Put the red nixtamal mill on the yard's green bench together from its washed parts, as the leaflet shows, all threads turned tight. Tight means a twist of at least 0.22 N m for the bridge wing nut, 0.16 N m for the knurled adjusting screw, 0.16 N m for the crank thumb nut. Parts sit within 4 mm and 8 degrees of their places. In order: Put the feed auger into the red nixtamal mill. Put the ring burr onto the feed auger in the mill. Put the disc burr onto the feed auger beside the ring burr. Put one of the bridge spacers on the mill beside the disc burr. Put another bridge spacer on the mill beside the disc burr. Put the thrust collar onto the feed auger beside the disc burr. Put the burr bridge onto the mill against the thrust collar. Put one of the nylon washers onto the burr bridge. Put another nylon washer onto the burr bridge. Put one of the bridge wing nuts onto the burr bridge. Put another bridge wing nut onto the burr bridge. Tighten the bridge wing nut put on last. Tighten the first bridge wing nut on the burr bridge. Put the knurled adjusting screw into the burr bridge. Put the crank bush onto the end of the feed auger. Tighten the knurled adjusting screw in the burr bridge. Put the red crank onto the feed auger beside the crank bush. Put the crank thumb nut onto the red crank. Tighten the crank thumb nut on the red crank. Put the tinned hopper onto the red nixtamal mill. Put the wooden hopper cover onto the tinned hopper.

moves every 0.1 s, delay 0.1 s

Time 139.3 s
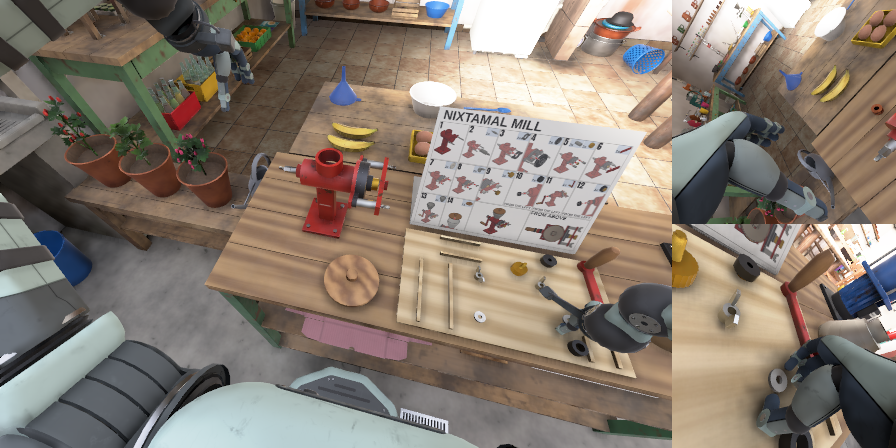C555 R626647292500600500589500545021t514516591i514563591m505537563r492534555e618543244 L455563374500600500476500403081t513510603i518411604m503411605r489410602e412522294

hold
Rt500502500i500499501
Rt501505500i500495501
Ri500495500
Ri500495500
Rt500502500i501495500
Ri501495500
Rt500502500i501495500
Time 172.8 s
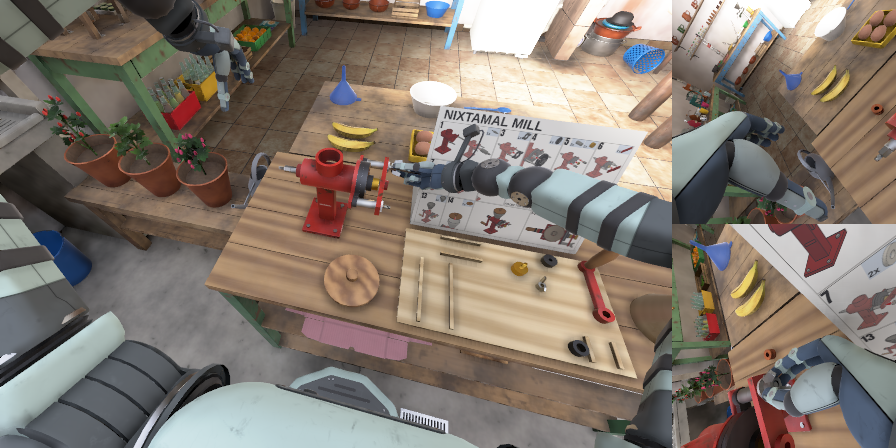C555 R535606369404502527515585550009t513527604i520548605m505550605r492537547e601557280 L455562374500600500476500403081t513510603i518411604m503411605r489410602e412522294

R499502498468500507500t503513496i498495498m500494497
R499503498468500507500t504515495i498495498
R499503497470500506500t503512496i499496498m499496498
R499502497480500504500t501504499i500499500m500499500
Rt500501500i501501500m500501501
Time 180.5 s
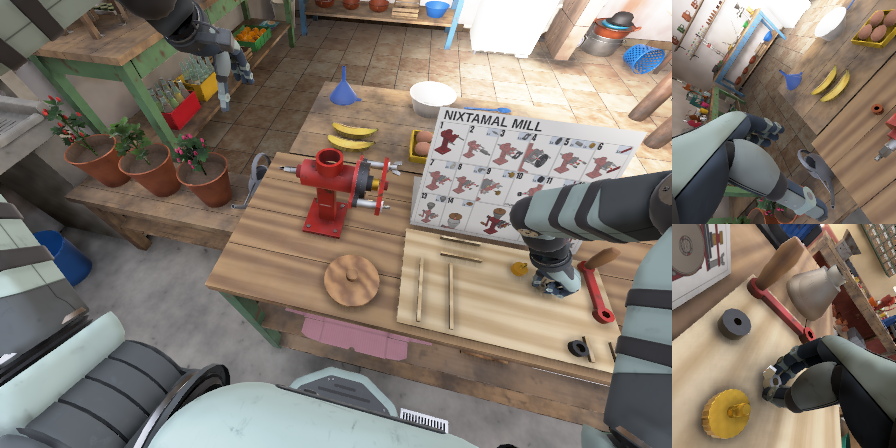C555 R618644311500600500590500457012t513528605i520552606m505552606r492534556e583541286 L455563374500600500476500403081t513510603i518411604m503411605r489410602e412522294

Rt501513496i499496499m500494498r500500497
Ri499496498
Ri499495498r500500498
Ri499494498r500500498
Rr500500498
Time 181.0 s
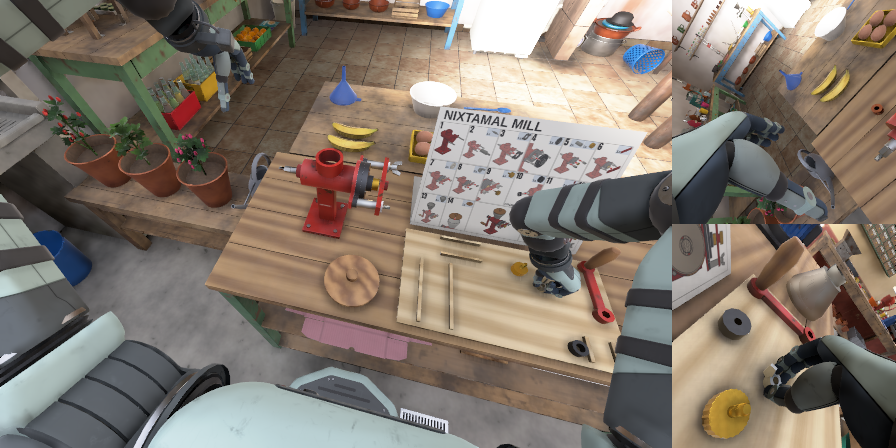C555 R618644311500600500590500457009t513530604i520553605m506551605r492534553e583541286 L455563374500600500476500403081t513510603i518411604m503411605r489410602e412522294

Rr500500498
Rt501511496r500500498
Rm499494497r500500498
R500493499t501512496r500501498
R500482499r500501498
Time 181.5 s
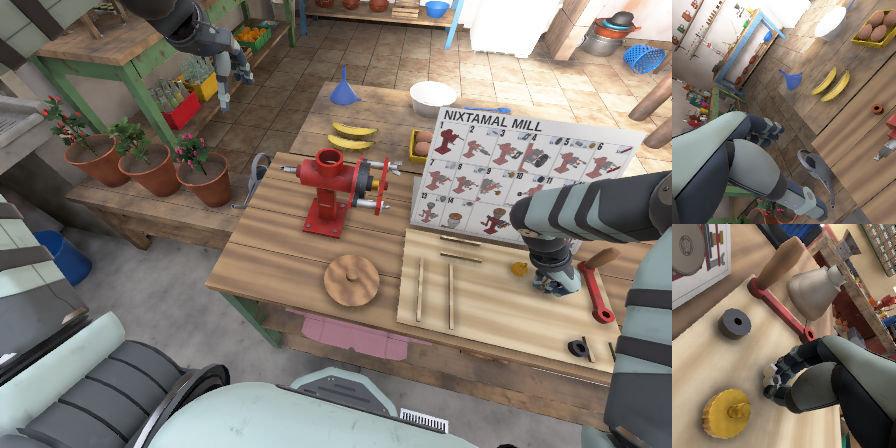C555 R618644311500600500590500457009t513530604i520553605m505551605r492534549e583540286 L455563374500600500476500403081t513510603i518411604m503411605r489410602e412522293

R497473500502499502500i499493498
R490468501504497505500t501512496r500501499
R484472503507496508500
R478482505509495512500t501513495m500494498r500501499
R475489506509493514500t501514495
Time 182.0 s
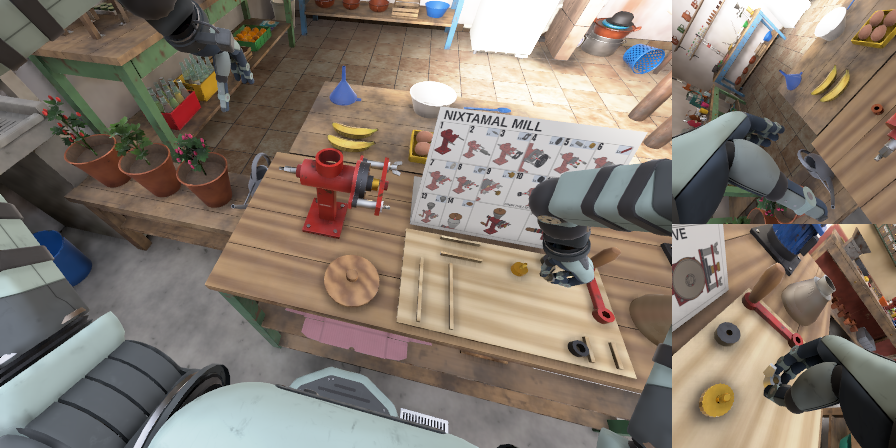C555 R614631312493600506592508461009t513530604i520553605m505550605r492535547e584529278 L455563374500600500476500403081t513510603i518411604m503411605r489410602e412522293

R475491506510493514500i499492498
R475491507511493513500
R475491507510493514500
R475491507510493514500
R475491507511493514500
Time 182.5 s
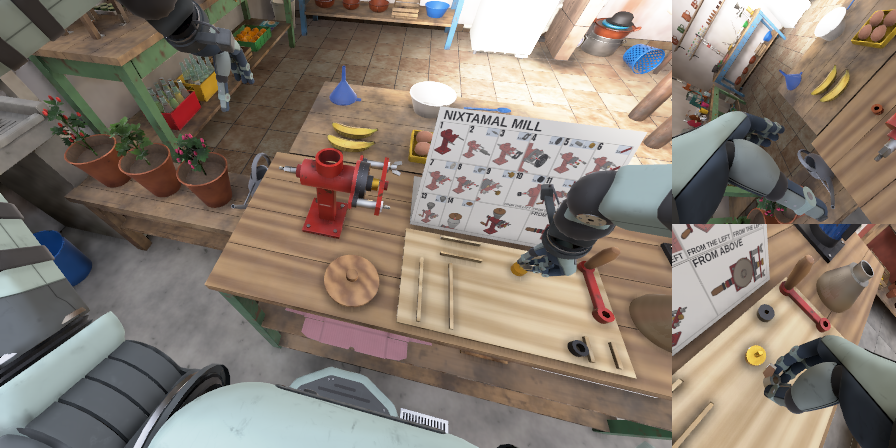C555 R598625318464591522589540479008t513531604i521553606m505550605r492536547e595522262 L455563374500600500476500403081t513510603i518411604m503411605r489410602e413522294

R474491507511493514500
R474491507510493514500
R475491507510493514500
R475491507510493513500
R474492507510493513500
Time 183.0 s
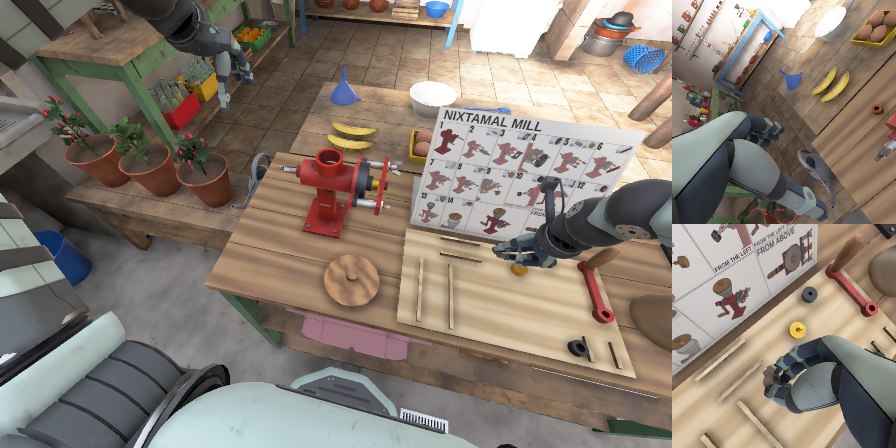C555 R583619322439573532577564500008t513531604i521553606m505550605r492536547e604525252 L455563374500600500476500403081t513510603i518411604m503411605r489410602e412522294

R474492507511493514500
R474492507511493514500
R474492507510493514500
R474492508510493514500
R474492508510493514500
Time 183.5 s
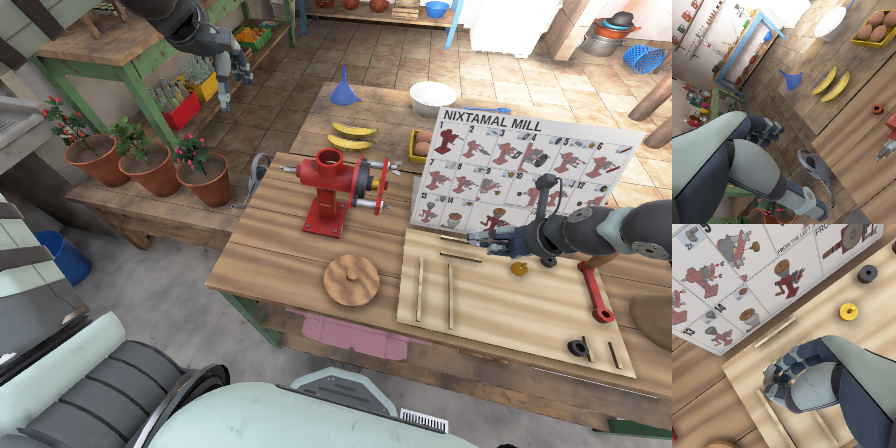C555 R568614327419548535557579523008t513531604i521553606m505550605r492536547e612532248 L455563374500600500476500403081t513510603i518411604m503411605r489410602e412522294

R473492508511493514500t501512496i498491497
R474491508511494514500
R474491508510494513500
R474492508510493513500
R471493509510493513500
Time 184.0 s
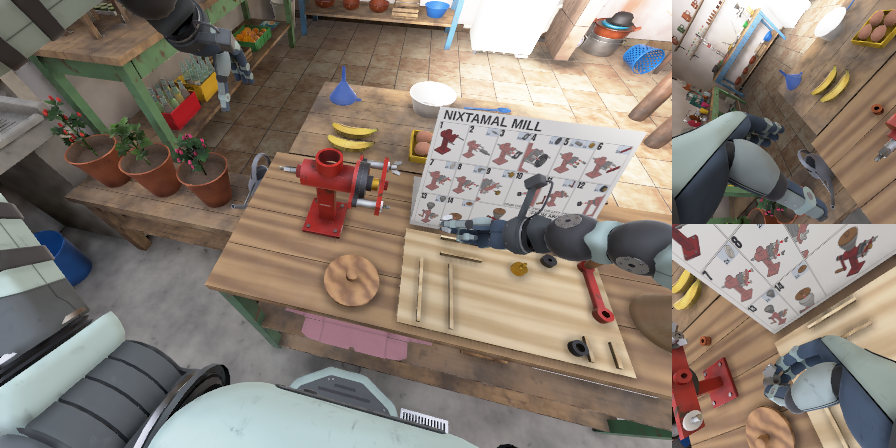C555 R553609332407519530531584545008t513531604i520553605m505549605r492536547e616542251 L455563374500600500476500403081t513510603i518411604m503411605r489410602e412522294

R466493509509494512500
R464495509507496509500
R467497508504498505500
R475498505
R489499501
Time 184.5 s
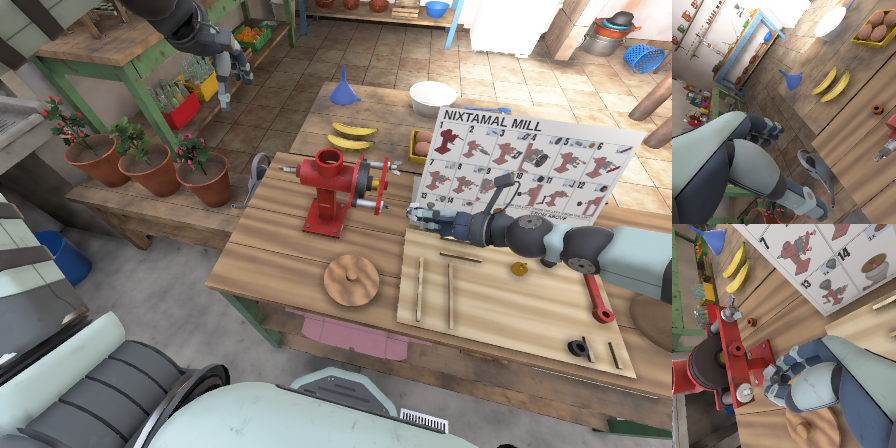C555 R536606337403500523514581557008t513531604i520553605m505549605r492536547e612547262 L455563374500600500476500403081t513510603i518411604m503411605r489410602e412522294

hold
hold
hold
hold
R493499499500502498500
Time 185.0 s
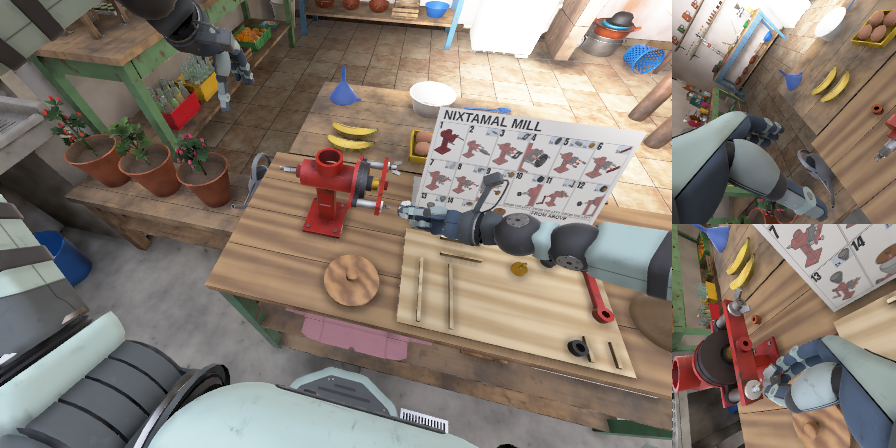C555 R535606337403500524514581557008t513531604i520553605m505549605r492536547e612547262 L455563374500600500476500403081t513510603i518411604m503411605r489410602e412522294

R488499499499504496500
R490499499
R495499499
R497500500500500499500
R497500500
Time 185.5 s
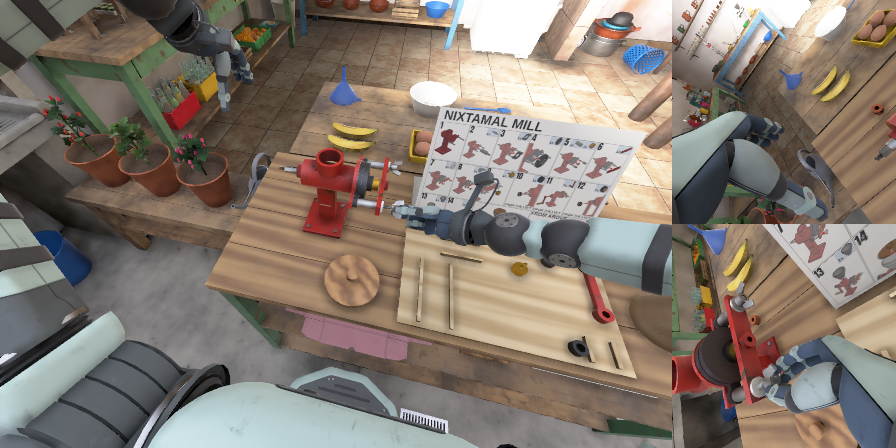C555 R531606337404504527519581555008t513531604i520553605m505549605r492536547e610544264 L455563374500600500476500403081t513510603i518411604m503411605r489410602e413522294

R496500500
R495500500
hold
hold
hold
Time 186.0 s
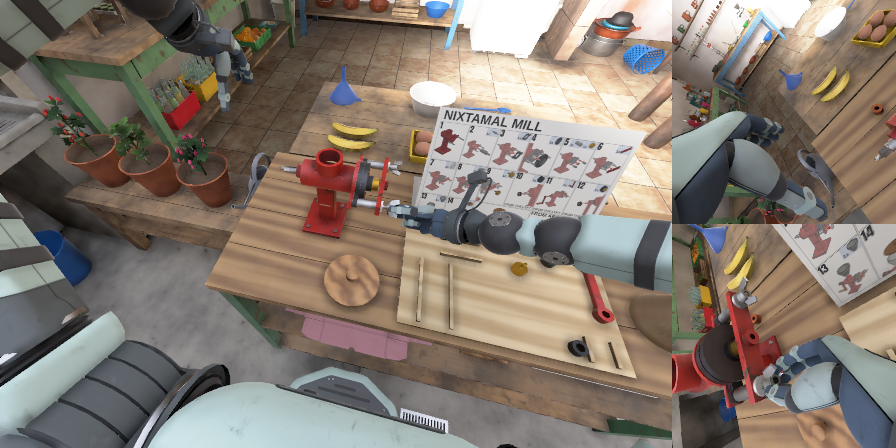C555 R529606338404505527519581555008t513531604i520553605m505549605r492536547e609544266 L455563374500600500476500403081t513510603i518411604m503411605r489410602e413522294

R497499500
R494499500498500501500
R495500500487500503500t502512496i498490496m500496498
R498500500475500506500
R499501499470500507500
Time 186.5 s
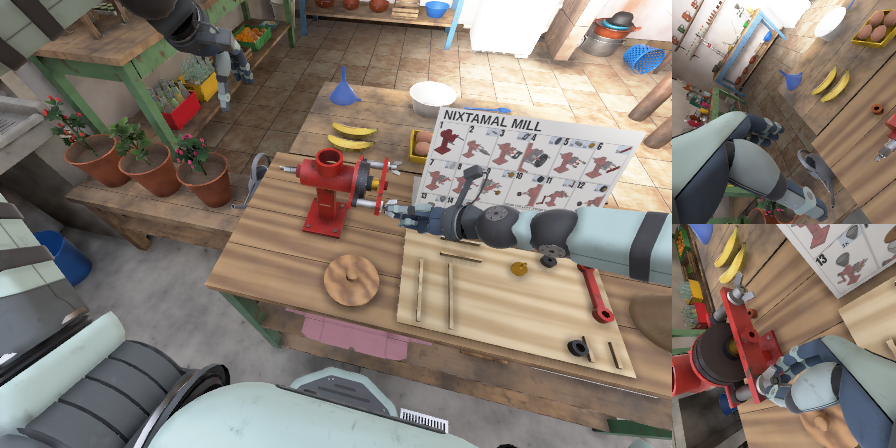C555 R527606338404505526516588544008t512530604i520552605m505549605r492536547e607543267 L455563374500600500476500403081t513510603i518411604m503411605r489410602e412522294

R499501499468500507500
R499502498467500507500t504514496i498493498m500497499
R499502497470500507500t503511497i499495498m500498499
R499502497481500504500t501504499i500498500m500499500
R499502497492500501500t500501500i500501500m500501500
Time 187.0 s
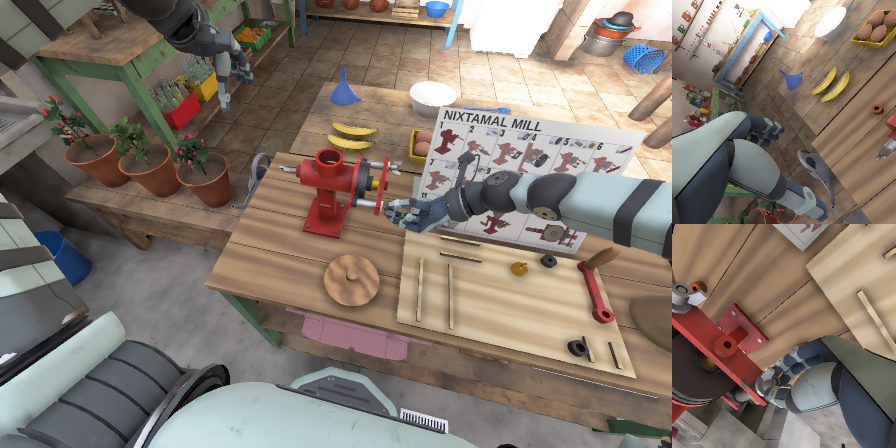C555 R527606338403505524503600492008t511528605i520551604m505549604r492536547e603542271 L455563374500600500476500403081t513510603i518411604m503411605r489410602e412522294

Rt500501500
Rt501501499i500502500m500502500
Rt501501499i500502500m500502500
Rt501499499i500504500m500504500
Rt501493499i500507500m500507500r500499502
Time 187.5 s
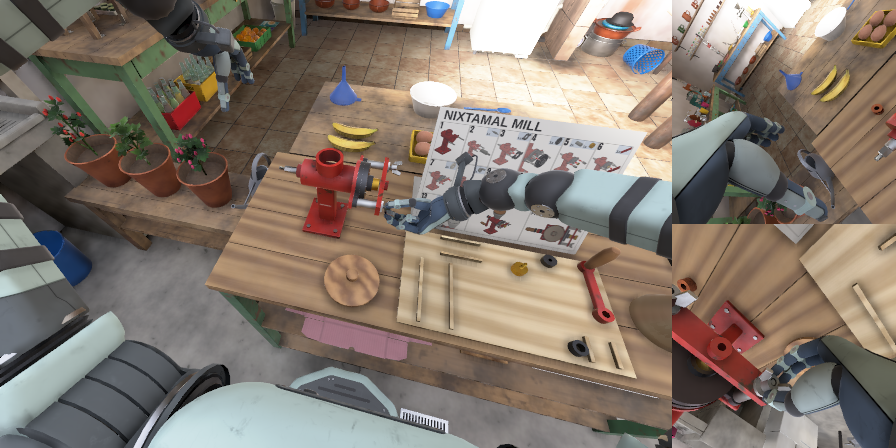C555 R527607338403506524503599488015t511525605i520554605m505551604r492536547e603543272 L455563374500600500476500403081t513510603i518411604m503411605r489410602e413522294

Rt502490499i500509500m500509500r500498505
R500499499i500506501m500507501r500498506
Rt501497501r500499505
Rt500501501i500499501r500500504
Ri500498500
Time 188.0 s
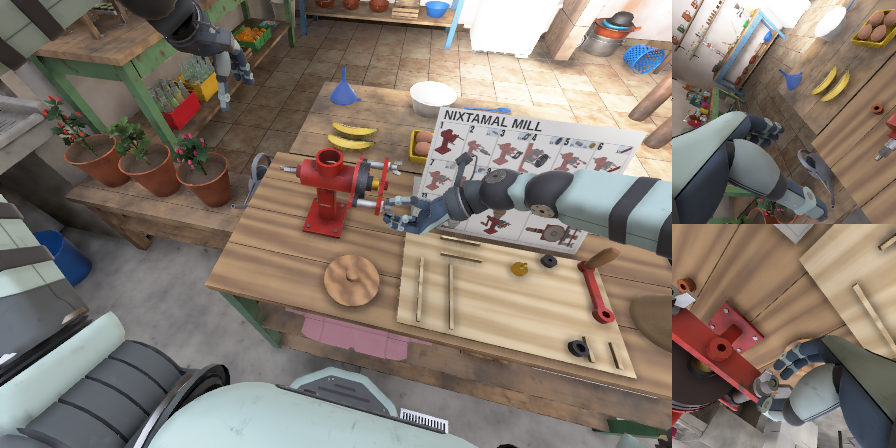C555 R527607338403506524503599488032t512516604i520562606m505560605r492534553e603543272 L455563374500600500476500403081t513510603i518411604m503411605r489410602e413522294

Rt500501500
hold
hold
R513500496501500500500
R524500493502500499500
R524500493508501496500
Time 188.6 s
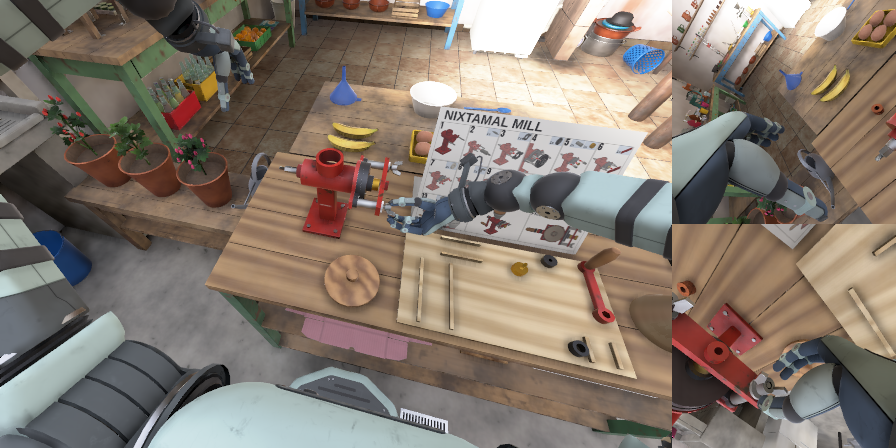C555 R532607336403506524504599489030t513518605i520560605m505560605r492534555e605542269 L455563374500600500476500403081t513510603i518411604m503411605r489410602e413522293

R517501495514503492500
R508502496518504489500
R502502498521505487500e503493490
R500502499521505487500
R500502499521505488500
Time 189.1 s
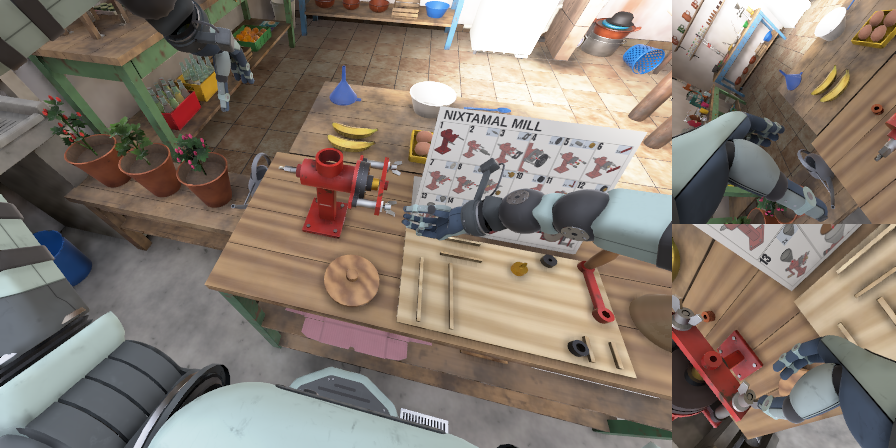C555 R537608336407516534524595522030t513518605i520560605m505560605r492534555e608538263 L455563374500600500476500403081t513510603i518411604m503411605r489410602e413522294

R499503499521505488500
R499503499521505488500
R499502499519504489500
R500502499515504491500
R500501499508503495500
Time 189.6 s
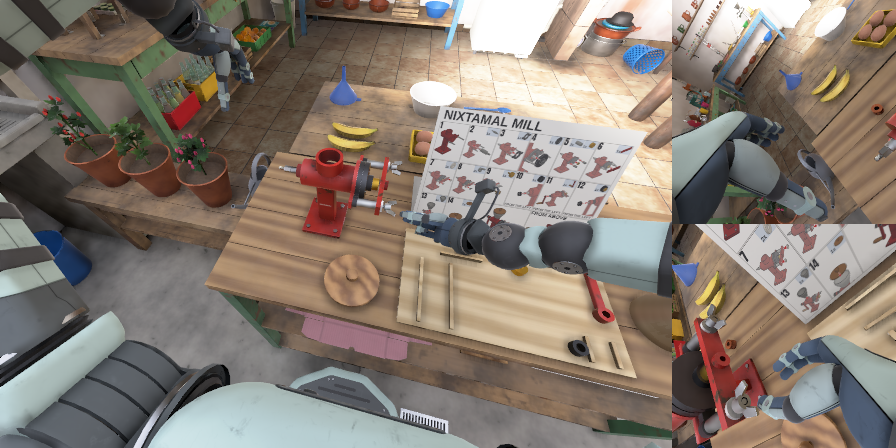C555 R537610336414519547543576548030t513518605i520560605m505560605r492534555e607538263 L455563374500600500476500403081t513510603i518411604m503411605r489410602e413522294

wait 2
R501499499500500500500
Ri500501500
Rt513506500i501509500m500504501r500500501
R500500499t533521494i502529497m500522503r500499513
Rt542538481i502549485m500543498r497521540
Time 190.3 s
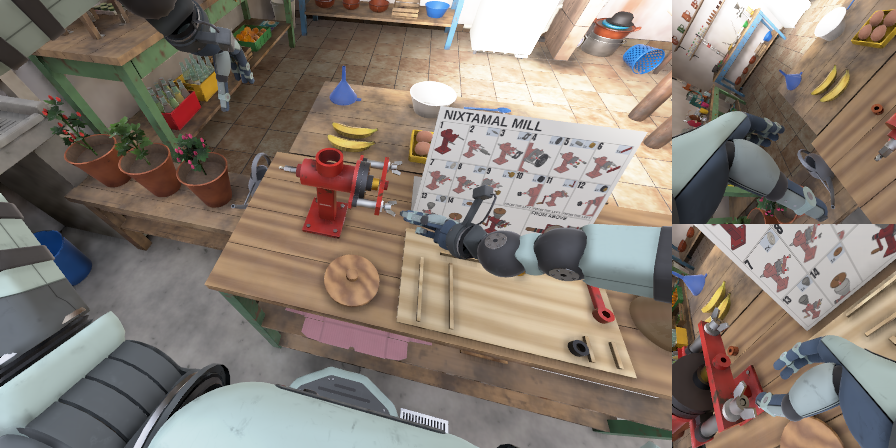C555 R537610336415520549546573550033t528524605i521572606m505568607r492533559e607539264 L455563374500600500476500403081t513510603i518411604m503411605r489410602e413522294

Rt530550468i501544480m499552487r494564540
Rt502551462m498539483r494582514
Rt490533475i500510491m498521487r497566485
Rt490514489i500505495m499509492r500523488
Rt495502500i497495505m500499500r500505495
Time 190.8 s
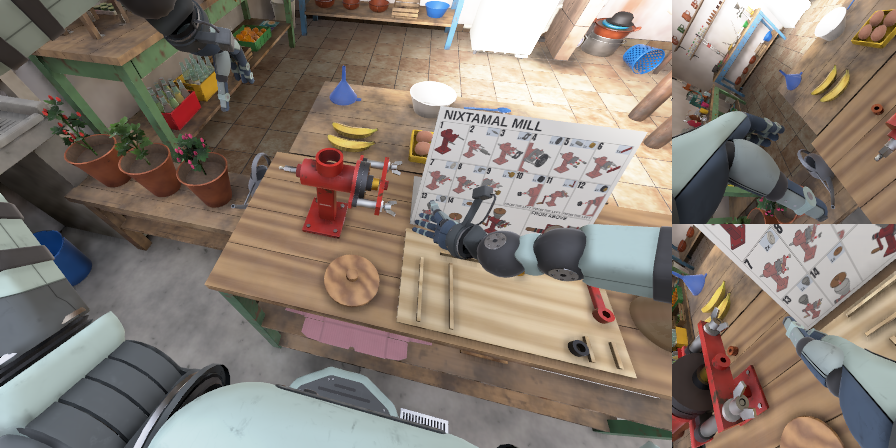C555 R537610336415520549546573550023t551584564i522617585m504624591r486617587e607539264 L455563374500600500476500403081t513510603i518411604m503411605r489410602e413522294

Rt497489507i492469520m499464515r501480511
Rt491477510i493440522m500426501r503444510
Rt482466506i496438513m502423470r505424482
Rt475464497i500455500m502453461r505442460
Rt479474495i500478497r503475463
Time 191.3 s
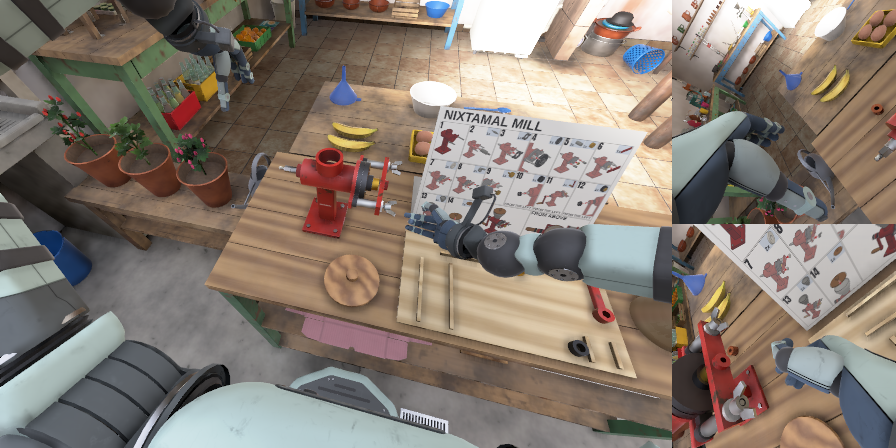C555 R537610336415520549546573550000t531552572i514550607m505539574r491538576e607539264 L455563374500600500476500403081t513510603i518411604m503411605r489410602e413522294

Rt489486496i500491498
Rm500499495r500499494
R498499499t499499499m500500496r500501496
R490499499501500500500t499499499r500501497
R483500499
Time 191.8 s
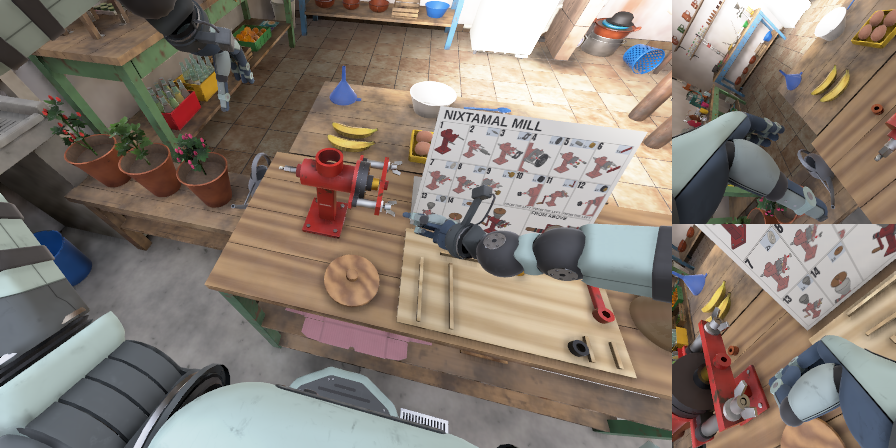C555 R536610336415519549546573551000t520538569i514541605m505536563r492534557e607539264 L455563374500600500476500403081t513510603i518411604m503411605r489410602e413522294

R481500500
R484499500t499500499
R490496494
R495492488
R498487489t499500500
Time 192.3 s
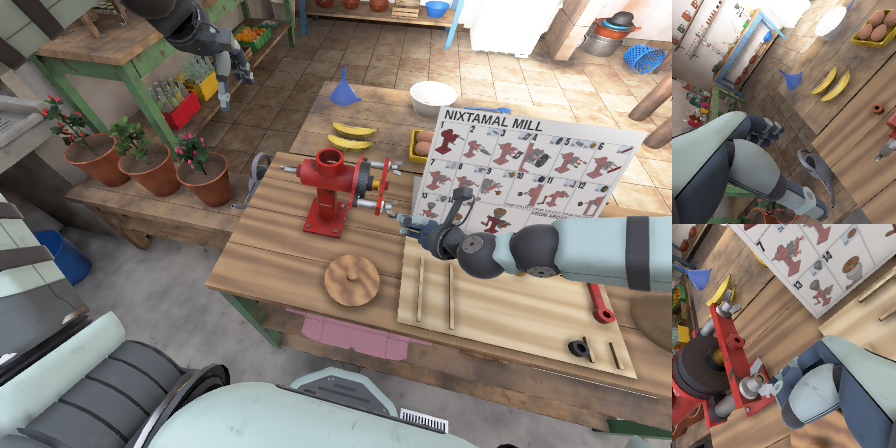C555 R528609334415519549546573551000t518537567i514540604m505536563r492534556e602536269 L455563374500600500476500403081t513510603i518411604m503411605r489410602e413522293

R499484495
R500483502
R502485507i500498499
R503490512
R504496515
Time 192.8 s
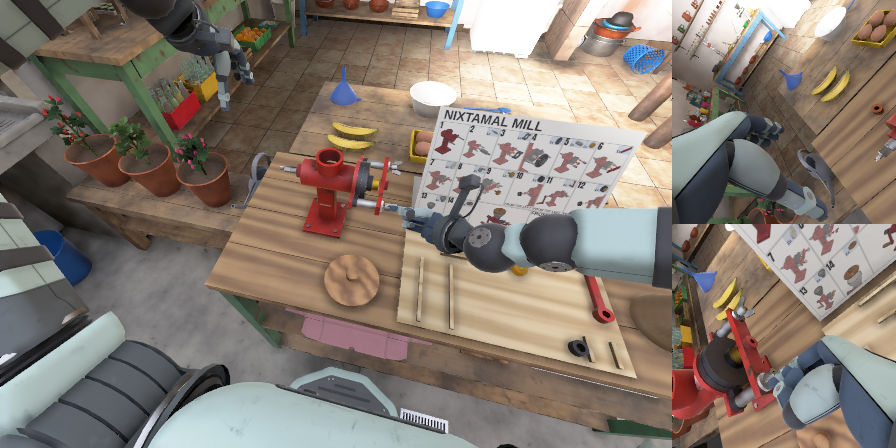C555 R528602335415519549546573551000t518537567i515539604m505536563r492534556e601531266 L455563374500600500476500403081t513510603i518411604m503411605r489410602e413522294

R504504515i500501500
R503510512i500501500
R502515504
R500516498
R498515491i499504501
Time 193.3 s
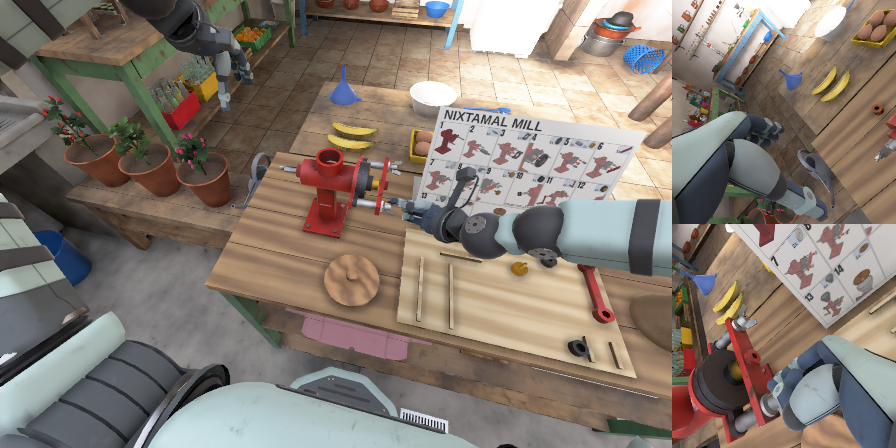C555 R530606341415519549546573551000t518536568i515536603m505536563r492534556e600535270 L455563374500600500476500403081t513510603i518411604m503411605r489410602e413522294

R497512486
R496507481i499504502
R495500480
R496491483i499504501
R497486489i500502500
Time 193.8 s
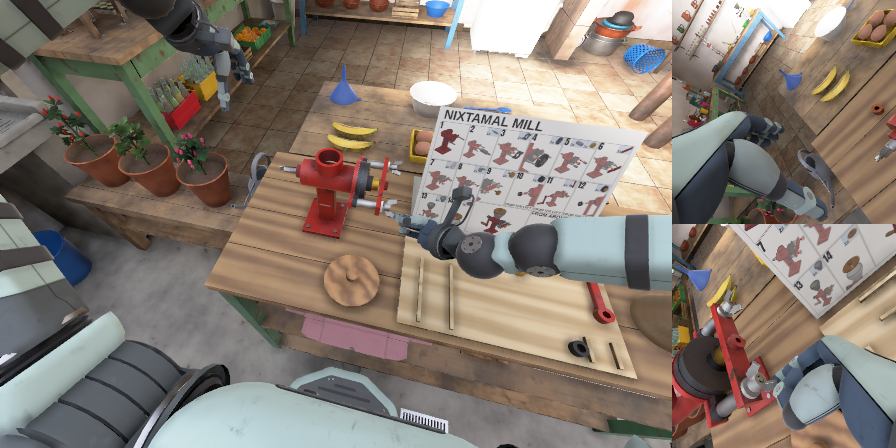C555 R528609335415519549546573551000t518537568i514543606m505536563r492534556e601536269 L455563374500600500476500403081t513510603i518411604m503411605r489410602e412522293

R499484496i500498499
R501484503
R503486510i501494499
R504490515i501494499
R504498516
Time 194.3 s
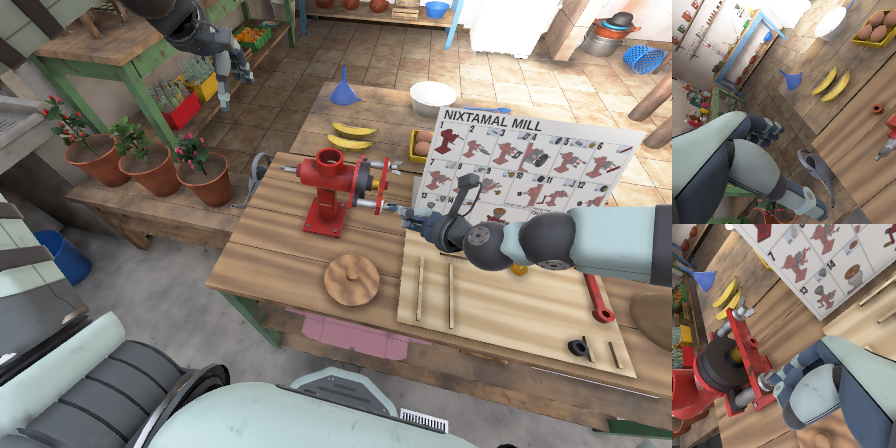C555 R528602336415519549546573551000t518537568i514544606m505536563r492534556e600531267 L455562374500600500476500403081t513510603i518411604m503411605r489410602e413522294

R504506515i500498499
R503512510
R502515503i500501501
R500515496
R498514490
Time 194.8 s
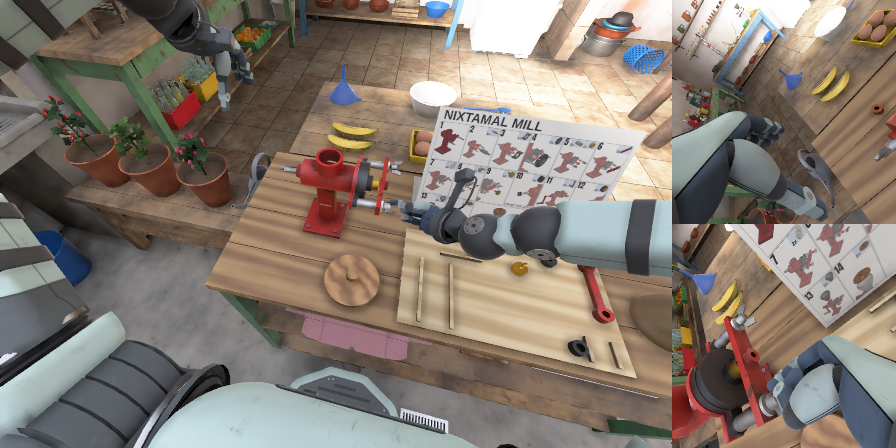C555 R529606341415519549546573551000t518537568i515535603m505536563r492534556e600534270 L455563374500600500476500403081t513510603i518411604m503411605r489410602e413522294

R497510484i499503501
R495505481i499503501
R495497481i499504501
R496489484i499504501
R498484491e502492492
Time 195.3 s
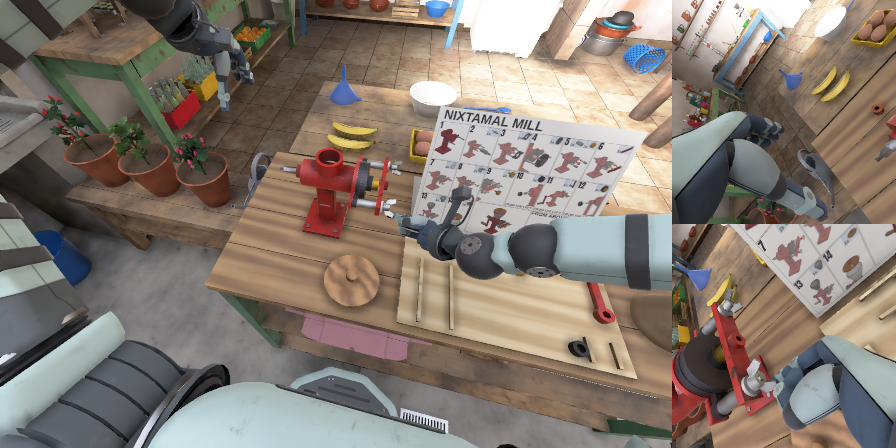C555 R528608334415519549546573551000t518537568i514541605m505536563r492534556e600535269 L455563374500600500476500403081t513510603i518411604m503411605r489410602e412522293

R499482499i500501500
R501485506
R502489511i500499500
R504495515
R504500516
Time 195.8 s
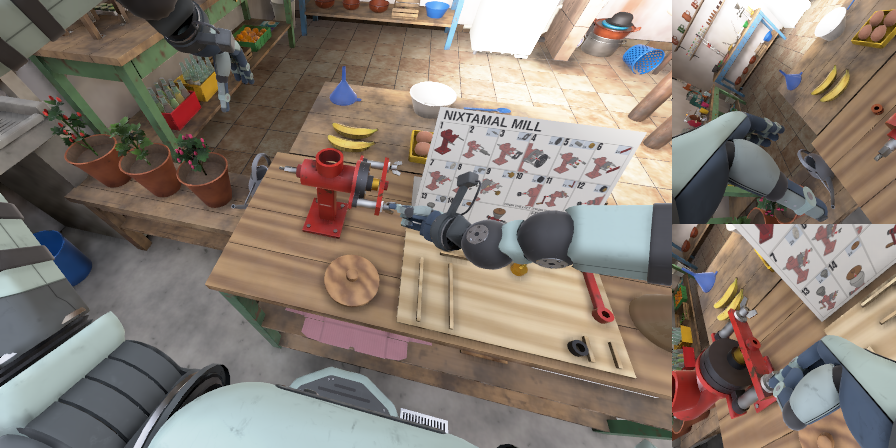C555 R528602337415519549546573551000t518537568i514540605m505536563r492534556e600532267 L455563374500600500476500403081t513510603i518411604m503411605r489410602e413522294

R504508512
R503514507
R501516500
R499516494
R498513488i499506502
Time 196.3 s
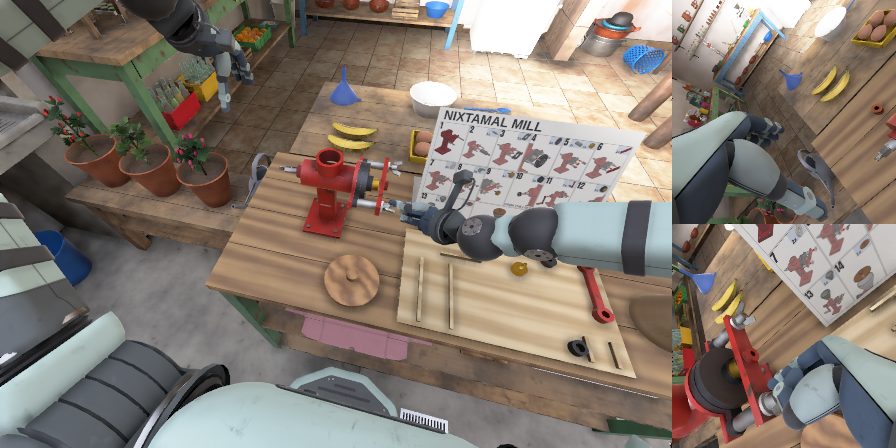C555 R529608341415519550546572551000t518537568i515538604m505536563r492534556e600536271 L455563374500600500476500403081t513510603i518411604m503411605r489410602e413522294

R497509483
R496502480
R496494482
R497488487i499500500
R498484494i500499500
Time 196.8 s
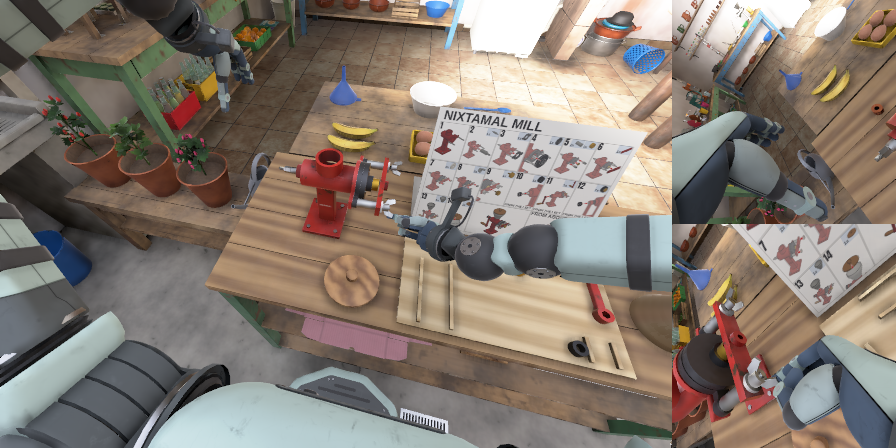C555 R527608334415519549546573551000t518537568i514546606m505536563r492534556e601536269 L455563374500600500476500403081t513510603i518411604m503411605r489410602e412522293

R500483502
R502485508i500496499
R503489514i501495499
R504493519i501495499
R504504517i501496499
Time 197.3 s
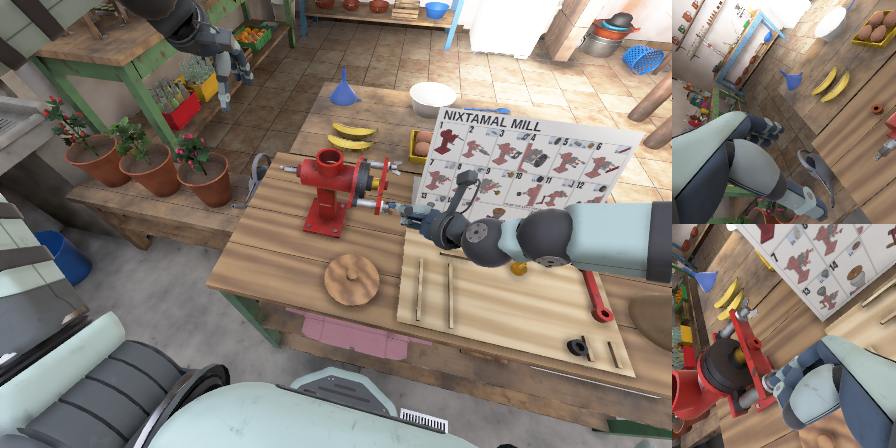C555 R528602338415519549546573551000t518537568i514541605m505536563r492534556e599531268 L455563374500600500476500403081t513510603i518411604m503411605r489410602e413522294

R504511513i500498499
R502515504
R500516497i499502501
R498515490
R497512485
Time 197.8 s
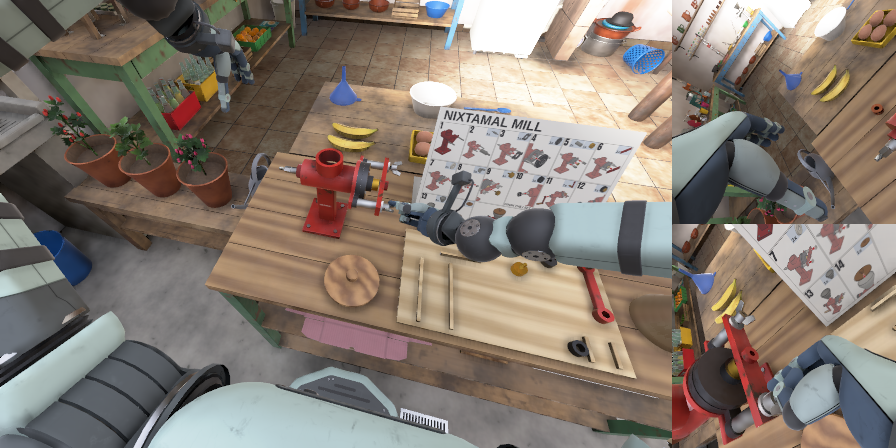C555 R529608341415519550546573551000t518537568i515536603m505536563r492534556e599535271 L455563374500600500476500403081t513510603i518411604m503411605r489410602e413522294

R497506483i499505502
R496501482
R496493484
R497487487
R498482493
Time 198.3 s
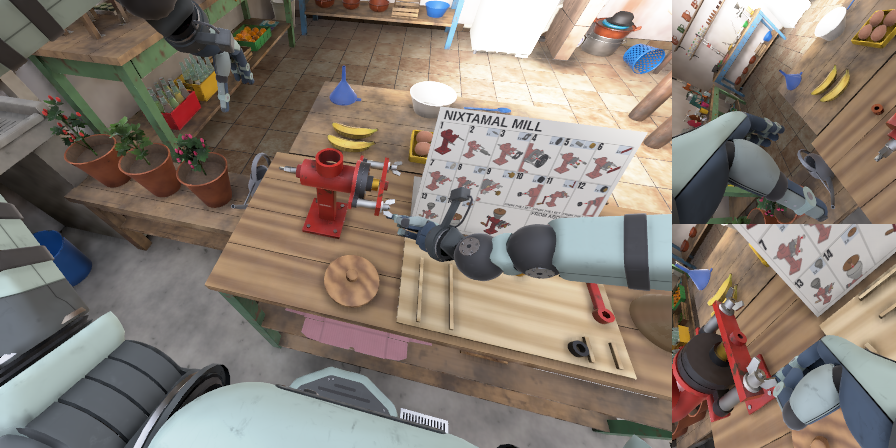C555 R527608334415519550546573551000t518537568i514545606m505536563r492534556e600535270 L455563374500600500476500403081t513510603i518411604m503411605r489410602e412522293

R499480499i500497499
R502483508i501492498
R504486515i502490497
R504488515i502488497
R502489512i502486496
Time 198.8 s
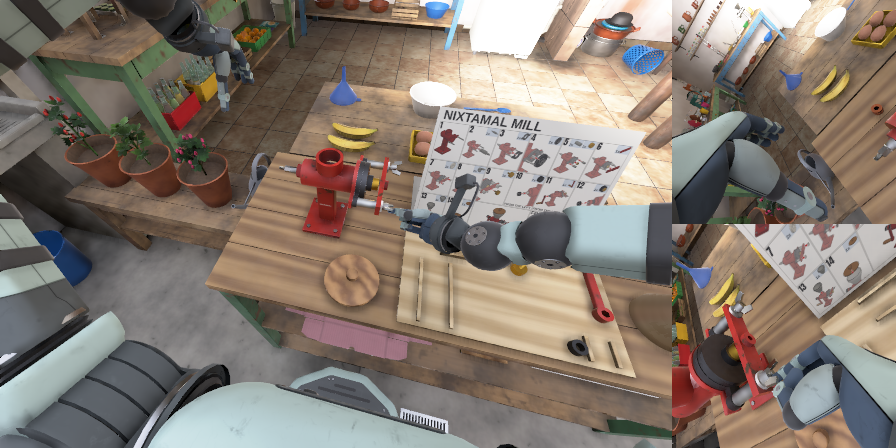C555 R527604335415521547546574549000t518537568i513551607m505536563r492534556e599531268 L455562374500600500476500403081t513510603i518411604m503411605r489410602e413522294

Ri503484495
Ri503484495
R501489510i503483495
R501492507i503483494
R500496504i503482494
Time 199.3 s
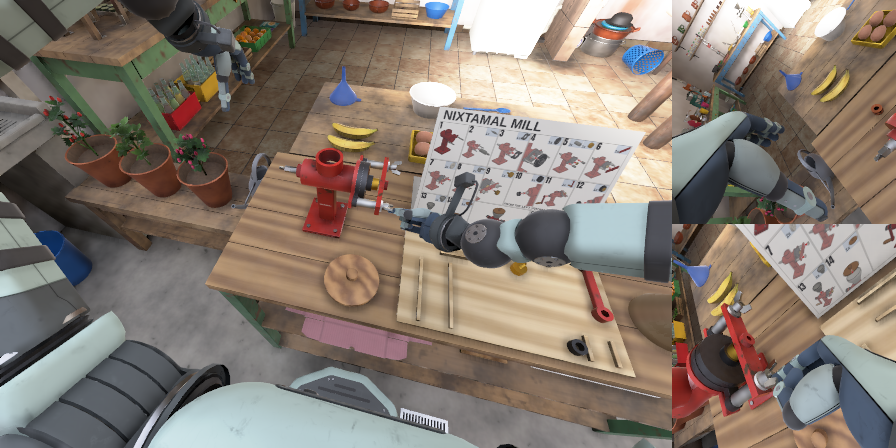C555 R528604335415521548546574549000t518537568i513548607m505536563r492534556e599531268 L455563374500600500476500403081t513510603i518411604m503411605r489410602e413522295

R499500501i503481493
R498503498i503482493
R497505495
R497504493i500487494
R497503493
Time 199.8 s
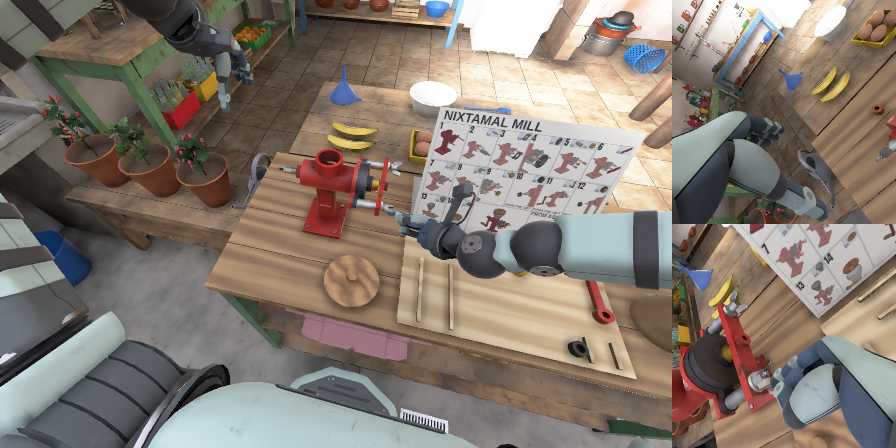C555 R527607333415519549546573551000t518537568i516532601m505536563r492534556e600534269 L455563374500600500476500403081t513510603i518411604m503411605r489410602e412522293

R500502496i500499500
Ri499504502
Ri499504502
Ri499503501
Ri500502501
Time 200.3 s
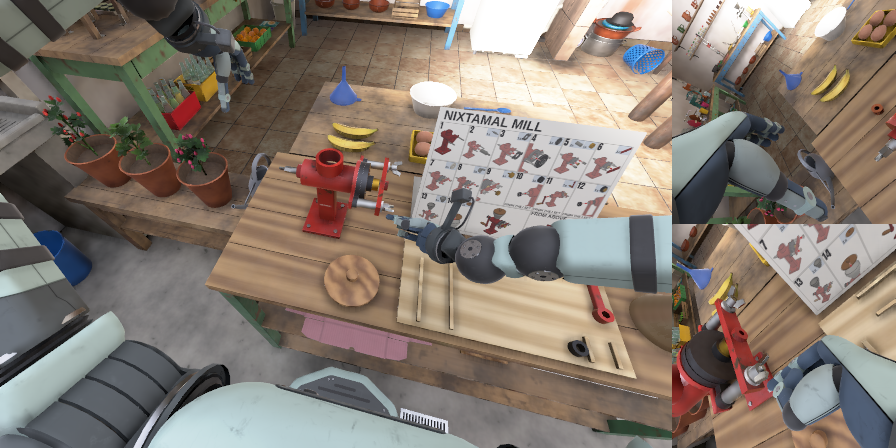C555 R527608333415519549546573551000t518537568i515537604m505536563r492534556e600534269 L455563374500600500476500403081t513510603i518411604m503411605r489410602e413522294

hold
hold
Ri499502501
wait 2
R500496500
R501492501
R501490502
R501490502
